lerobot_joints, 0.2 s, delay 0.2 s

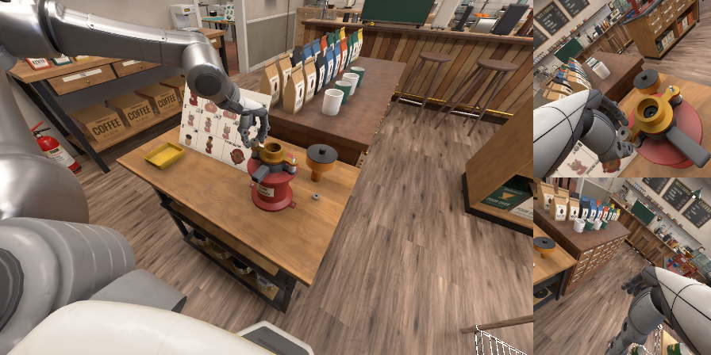R joints 15 106 31 108 -75 93 -150, 407 -388 444, 0 0 -100, 100 0 0, 104, tips 9 -10 133, 25 112 135, 7 113 135, -11 113 131. L joints 111 89 -109 116 -90 43 -149, 550 270 213, -1 1 -100, -94 35 1, 29, tips 15 -28 134, 25 -73 136, 7 -73 136, -11 -43 71. Torso joints 646. Base. Head 25 45. Camera 127 34 547, 64 29 -71, 42 -91 0
{"right_j1.pos": 15.5, "right_j2.pos": 106.4, "right_j3.pos": 31.0, "right_j4.pos": 108.5, "right_j5.pos": -75.0, "right_j6.pos": 93.5, "right_j7.pos": -149.8, "right_grip.pos": 100, "right_thumb_x.pos": 8.8, "right_thumb_y.pos": -10.0, "right_thumb_z.pos": 133.1, "right_index_x.pos": 24.9, "right_index_y.pos": 112.2, "right_index_z.pos": 134.9, "right_middle_x.pos": 6.5, "right_middle_y.pos": 112.7, "right_middle_z.pos": 135.3, "right_ring_x.pos": -11.4, "right_ring_y.pos": 113.1, "right_ring_z.pos": 131.4, "left_j1.pos": 110.9, "left_j2.pos": 88.5, "left_j3.pos": -109.0, "left_j4.pos": 115.9, "left_j5.pos": -90.0, "left_j6.pos": 43.4, "left_j7.pos": -148.9, "left_grip.pos": 28, "left_thumb_x.pos": 14.8, "left_thumb_y.pos": -28.0, "left_thumb_z.pos": 134.4, "left_index_x.pos": 25.4, "left_index_y.pos": -73.0, "left_index_z.pos": 135.8, "left_middle_x.pos": 6.6, "left_middle_y.pos": -73.3, "left_middle_z.pos": 135.5, "left_ring_x.pos": -10.6, "left_ring_y.pos": -43.4, "left_ring_z.pos": 71.1, "t1.pos": 646.2, "forward.pos": 0.0, "left.pos": 0.0, "turn_left.pos": 0.0, "pan.pos": 24.8, "tilt.pos": 45.3}

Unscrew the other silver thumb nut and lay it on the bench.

{"right_j1.pos": 15.5, "right_j2.pos": 106.5, "right_j3.pos": 31.1, "right_j4.pos": 108.5, "right_j5.pos": -75.0, "right_j6.pos": 93.5, "right_j7.pos": -149.8, "right_grip.pos": 100, "right_thumb_x.pos": 8.8, "right_thumb_y.pos": -9.9, "right_thumb_z.pos": 133.1, "right_index_x.pos": 24.9, "right_index_y.pos": 112.2, "right_index_z.pos": 134.9, "right_middle_x.pos": 6.5, "right_middle_y.pos": 112.7, "right_middle_z.pos": 135.4, "right_ring_x.pos": -11.4, "right_ring_y.pos": 113.0, "right_ring_z.pos": 131.4, "left_j1.pos": 110.4, "left_j2.pos": 89.1, "left_j3.pos": -108.9, "left_j4.pos": 115.9, "left_j5.pos": -89.3, "left_j6.pos": 42.3, "left_j7.pos": -150.1, "left_grip.pos": 25, "left_thumb_x.pos": 14.8, "left_thumb_y.pos": -30.0, "left_thumb_z.pos": 134.4, "left_index_x.pos": 25.4, "left_index_y.pos": -69.9, "left_index_z.pos": 135.7, "left_middle_x.pos": 6.6, "left_middle_y.pos": -71.3, "left_middle_z.pos": 135.5, "left_ring_x.pos": -10.6, "left_ring_y.pos": -43.6, "left_ring_z.pos": 70.8, "t1.pos": 646.2, "forward.pos": 0.0, "left.pos": 0.2, "turn_left.pos": 0.0, "pan.pos": 24.8, "tilt.pos": 45.3}
